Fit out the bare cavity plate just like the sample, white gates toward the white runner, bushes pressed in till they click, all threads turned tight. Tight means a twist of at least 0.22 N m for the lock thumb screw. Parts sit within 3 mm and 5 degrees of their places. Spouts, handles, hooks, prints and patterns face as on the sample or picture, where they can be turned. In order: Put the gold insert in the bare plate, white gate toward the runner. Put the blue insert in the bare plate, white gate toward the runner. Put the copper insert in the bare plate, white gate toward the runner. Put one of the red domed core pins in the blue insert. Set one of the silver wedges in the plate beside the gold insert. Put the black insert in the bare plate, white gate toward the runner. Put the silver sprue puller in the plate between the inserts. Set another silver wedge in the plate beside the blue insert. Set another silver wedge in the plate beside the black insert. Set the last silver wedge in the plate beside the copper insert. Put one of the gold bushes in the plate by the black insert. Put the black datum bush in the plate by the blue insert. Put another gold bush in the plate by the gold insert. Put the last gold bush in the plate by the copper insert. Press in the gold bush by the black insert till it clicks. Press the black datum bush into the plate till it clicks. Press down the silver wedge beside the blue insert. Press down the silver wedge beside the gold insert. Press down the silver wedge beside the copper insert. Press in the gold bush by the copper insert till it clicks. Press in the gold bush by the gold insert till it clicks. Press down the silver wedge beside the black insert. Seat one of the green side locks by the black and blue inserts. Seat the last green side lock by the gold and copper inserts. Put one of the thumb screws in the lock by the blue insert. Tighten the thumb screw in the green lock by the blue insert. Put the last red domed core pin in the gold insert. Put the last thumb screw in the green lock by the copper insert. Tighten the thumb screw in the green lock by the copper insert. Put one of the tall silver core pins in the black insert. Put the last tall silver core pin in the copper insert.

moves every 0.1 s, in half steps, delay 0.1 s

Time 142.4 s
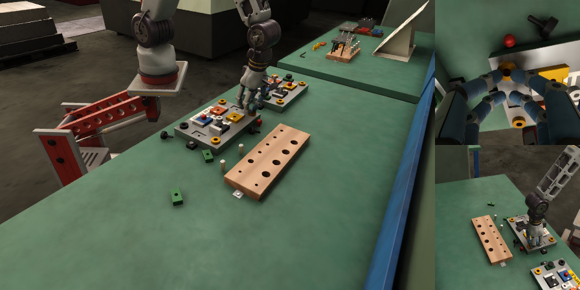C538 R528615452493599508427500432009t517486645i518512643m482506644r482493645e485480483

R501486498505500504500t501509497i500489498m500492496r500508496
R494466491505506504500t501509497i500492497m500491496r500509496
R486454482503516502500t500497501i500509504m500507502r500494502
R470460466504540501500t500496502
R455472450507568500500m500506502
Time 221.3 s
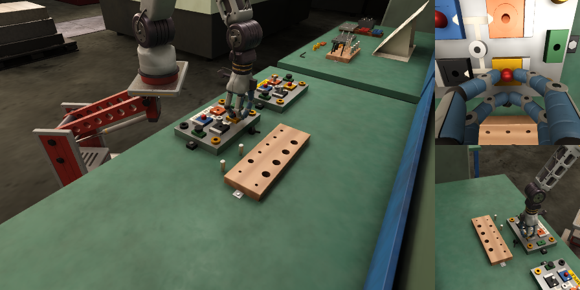C538 R518614437501600498560500580016t518484646i518516647m482508643r482493643e476477480

R500466500m500504500r500496500
R500474500i500503500m500507502r500492502
Rm500508503r500491503
Rm500507503r500492503
Rm500505502r500495502
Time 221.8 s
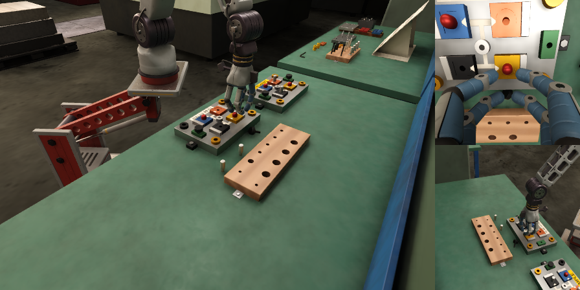C538 R518608437501600498560501580024t518480646i518520647m482515645r482486644e473475483

R503498500500498500500i500499500m500501501r500499501
R512490494498488499500t500504500i500495500m500496500r500503500
R525482489500476497500m500495500r500504500
R539486481501448491500i500495500m500495500r500504500
R550494475502422487500t500504500i500495500m500496500r500504500
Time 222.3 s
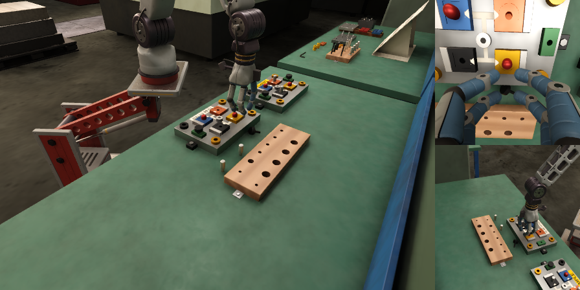C538 R521606436502600498553500585018t518483646i518517647m482516646r482484646e473475483

R556504471499410484500i500496500r500504500
R554514473496410485500t500504500
R540528479497434488500t500505498i500490496m500490496r500509497
R523536489496464492500t500500501i500499500m500499500r500500501
R508526496498484496500t500501500i500497499m500497499r500503499
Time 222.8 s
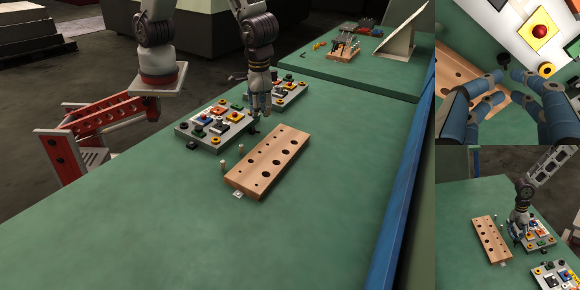C538 R535609430514599503481499598003t518490645i518508645m482508645r482491645e480481475

Rt500508497i500489495m500489495r500512495
Rt501500500i500503501m500503501r500498500
Rr500495502
R500500500t500497502r500495502
R500504500
